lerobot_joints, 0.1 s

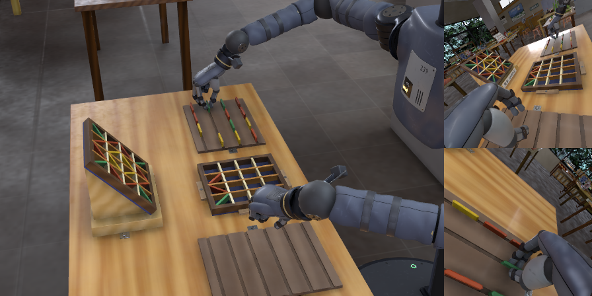R joints 73 78 -87 89 73 -40 22, 556 -494 24, 0 0 -100, 100 -5 0, 3, tips 15 36 125, 24 53 126, 7 54 125, -10 40 66, -21 39 59. L joints 58 62 -62 98 111 -48 -32, 541 203 93, -1 -34 -94, -58 77 -27, 24, tips 15 -27 124, 24 -66 125, 6 -66 126, -10 -40 66, -21 -39 60. Torso joints 623. Base. Camera 832 1222 929, -16 -84 -53, -98 20 -3
{"right_j1.pos": 72.5, "right_j2.pos": 78.1, "right_j3.pos": -87.2, "right_j4.pos": 89.3, "right_j5.pos": 73.2, "right_j6.pos": -40.4, "right_j7.pos": 22.0, "right_grip.pos": 3, "right_thumb_x.pos": 15.3, "right_thumb_y.pos": 35.9, "right_thumb_z.pos": 124.6, "right_index_x.pos": 24.1, "right_index_y.pos": 53.3, "right_index_z.pos": 125.7, "right_middle_x.pos": 6.7, "right_middle_y.pos": 54.4, "right_middle_z.pos": 125.4, "right_ring_x.pos": -9.6, "right_ring_y.pos": 40.4, "right_ring_z.pos": 65.8, "right_little_x.pos": -21.3, "right_little_y.pos": 39.1, "right_little_z.pos": 59.3, "left_j1.pos": 58.4, "left_j2.pos": 61.5, "left_j3.pos": -61.8, "left_j4.pos": 97.8, "left_j5.pos": 111.3, "left_j6.pos": -48.5, "left_j7.pos": -31.7, "left_grip.pos": 25, "left_thumb_x.pos": 15.1, "left_thumb_y.pos": -27.2, "left_thumb_z.pos": 124.3, "left_index_x.pos": 23.8, "left_index_y.pos": -66.0, "left_index_z.pos": 125.0, "left_middle_x.pos": 6.5, "left_middle_y.pos": -66.1, "left_middle_z.pos": 125.7, "left_ring_x.pos": -9.7, "left_ring_y.pos": -40.0, "left_ring_z.pos": 65.7, "left_little_x.pos": -21.4, "left_little_y.pos": -39.2, "left_little_z.pos": 59.7, "t1.pos": 622.5, "forward.pos": 0.0, "left.pos": 0.0, "turn_left.pos": 0.0}

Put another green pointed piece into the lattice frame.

{"right_j1.pos": 72.8, "right_j2.pos": 78.2, "right_j3.pos": -87.0, "right_j4.pos": 89.4, "right_j5.pos": 73.4, "right_j6.pos": -41.0, "right_j7.pos": 21.7, "right_grip.pos": 0, "right_thumb_x.pos": 17.3, "right_thumb_y.pos": 53.9, "right_thumb_z.pos": 117.6, "right_index_x.pos": 21.6, "right_index_y.pos": 43.2, "right_index_z.pos": 122.2, "right_middle_x.pos": 5.6, "right_middle_y.pos": 47.7, "right_middle_z.pos": 121.4, "right_ring_x.pos": -9.6, "right_ring_y.pos": 40.4, "right_ring_z.pos": 63.3, "right_little_x.pos": -21.3, "right_little_y.pos": 39.1, "right_little_z.pos": 57.4, "left_j1.pos": 58.4, "left_j2.pos": 61.5, "left_j3.pos": -61.8, "left_j4.pos": 97.8, "left_j5.pos": 111.3, "left_j6.pos": -48.5, "left_j7.pos": -31.7, "left_grip.pos": 25, "left_thumb_x.pos": 15.0, "left_thumb_y.pos": -27.7, "left_thumb_z.pos": 124.2, "left_index_x.pos": 23.8, "left_index_y.pos": -66.1, "left_index_z.pos": 125.0, "left_middle_x.pos": 6.5, "left_middle_y.pos": -65.9, "left_middle_z.pos": 125.8, "left_ring_x.pos": -9.7, "left_ring_y.pos": -39.9, "left_ring_z.pos": 65.7, "left_little_x.pos": -21.2, "left_little_y.pos": -39.3, "left_little_z.pos": 59.8, "t1.pos": 622.5, "forward.pos": 0.0, "left.pos": 0.0, "turn_left.pos": 0.0}
